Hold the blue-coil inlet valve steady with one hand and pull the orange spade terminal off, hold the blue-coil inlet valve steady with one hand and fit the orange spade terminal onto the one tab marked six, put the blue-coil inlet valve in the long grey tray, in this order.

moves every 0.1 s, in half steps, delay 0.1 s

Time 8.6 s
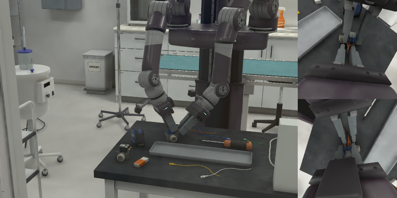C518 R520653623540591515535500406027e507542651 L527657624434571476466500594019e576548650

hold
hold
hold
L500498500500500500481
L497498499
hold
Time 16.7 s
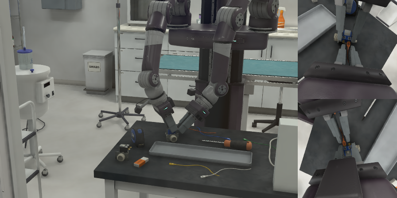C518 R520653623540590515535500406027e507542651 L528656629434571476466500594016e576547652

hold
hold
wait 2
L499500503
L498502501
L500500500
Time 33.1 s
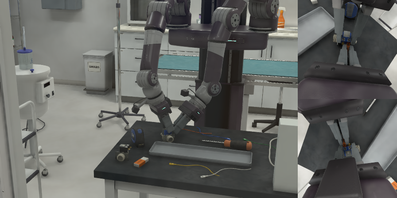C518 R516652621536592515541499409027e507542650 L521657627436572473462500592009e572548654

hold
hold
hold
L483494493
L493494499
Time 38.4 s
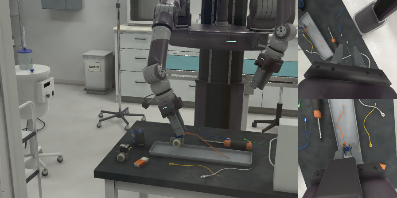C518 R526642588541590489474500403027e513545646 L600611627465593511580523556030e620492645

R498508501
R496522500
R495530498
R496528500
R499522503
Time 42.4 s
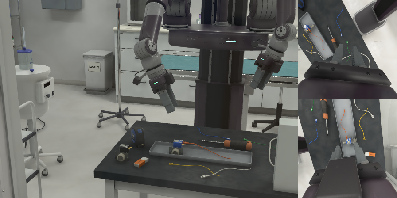C518 R518621590541590489474500403044e508526649 L599611627465593511580523556030e620492645

hold
hold
hold
hold
hold
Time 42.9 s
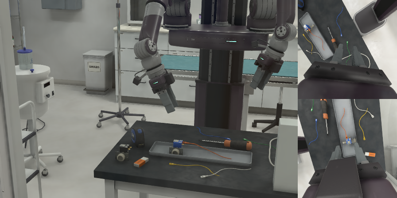C518 R518621590541590489474500403044e508526649 L599611627465593511580523556030e620492645

done
